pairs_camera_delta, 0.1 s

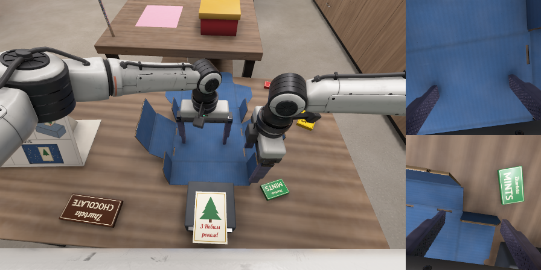R 141 77 551, -4 57 82, -1 82 -57, 100. L 5 15 647, 0 58 82, -100 -2 1, 126. Base. Head 0 55. Camera 552, 0 -58 -82

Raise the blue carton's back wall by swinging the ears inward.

R: position x=+1 y=-22 z=+5 rotation rx=-0.1 ry=-0.1 rz=+0.1 | L: position x=-1 y=+9 z=+12 rotation rx=-0.1 ry=-2.0 rz=+1.1 grip=+2 | base forward=+0 left=+0 turn_left=+0.0
